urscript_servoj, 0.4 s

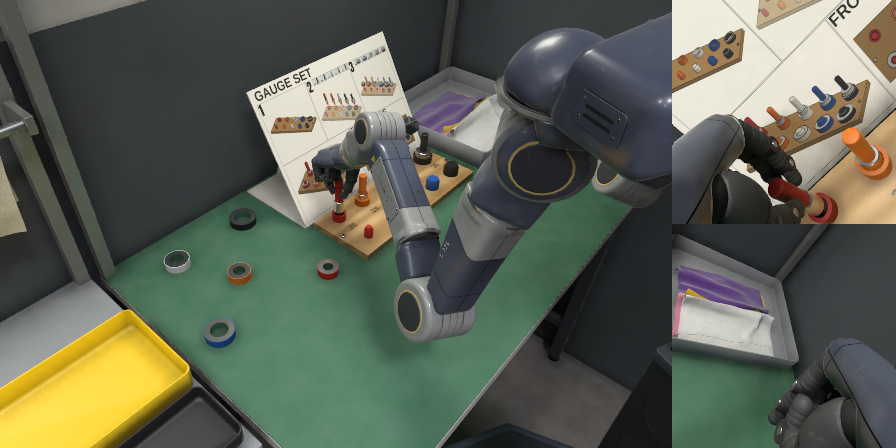R joints -11 37 40 122 -4 -113 -31, 450 -298 1092, 9 0 -100, 100 -4 9, 0, tips 21 44 80, 17 48 124, 6 43 74, -10 40 66, -22 39 60. L joints 49 19 -48 102 2 -76 19, 517 279 933, 5 2 -100, -96 -27 -6, 9, tips 15 -34 124, 24 -58 125, 6 -58 125, -10 -43 56, -22 -42 51. Torso joints 664. Base. Camera -311 602 1602, 71 -27 -65, -36 -93 0
servoj([-0.1981, 0.6446, 0.6991, 2.1328, -0.0735, -1.9701, -0.5446]) # right
rq_move(255) # right
set_thumb([0.021, 0.044, 0.080]) # right
set_index([0.017, 0.048, 0.124]) # right
set_middle([0.006, 0.043, 0.074]) # right
set_ring([-0.010, 0.040, 0.066]) # right
set_little([-0.022, 0.039, 0.060]) # right
servoj([0.8495, 0.3322, -0.8422, 1.7732, 0.0336, -1.3192, 0.3268]) # left
rq_move(232) # left
set_thumb([0.015, -0.034, 0.124]) # left
set_index([0.024, -0.058, 0.125]) # left
set_middle([0.006, -0.058, 0.125]) # left
set_ring([-0.010, -0.043, 0.056]) # left
set_little([-0.022, -0.042, 0.051]) # left
set_torso([0.664])
set_base([0.000, 0.000, 0.0000])

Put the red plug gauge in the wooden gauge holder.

set_thumb([0.021, 0.044, 0.081]) # right
set_index([0.017, 0.047, 0.124]) # right
set_little([-0.023, 0.039, 0.060]) # right
servoj([0.8808, 0.3268, -0.8816, 1.7618, 0.0313, -1.2948, 0.3361]) # left
rq_move(255) # left
set_thumb([0.015, -0.048, 0.119]) # left
set_index([0.023, -0.054, 0.124]) # left
set_middle([0.006, -0.050, 0.121]) # left
set_ring([-0.010, -0.044, 0.056]) # left
set_base([0.000, 0.000, -0.0001])
